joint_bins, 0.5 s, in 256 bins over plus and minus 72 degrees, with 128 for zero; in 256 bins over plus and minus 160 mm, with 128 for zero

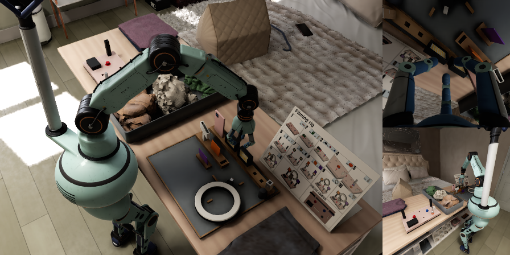R joints 50 39 87 7 51 -134, 358 -430 963, 1 2 -100, 18 98 2, 37, tips 0 -27 146, 23 13 146, -23 13 146. Torso joints 306. Base. Camera -518 -865 2098, 53 42 -74, 62 -79 -1

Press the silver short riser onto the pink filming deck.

143 153 88 127 144 114 67 128 128 128 128 128 128 128 128 128 128 128 128 128
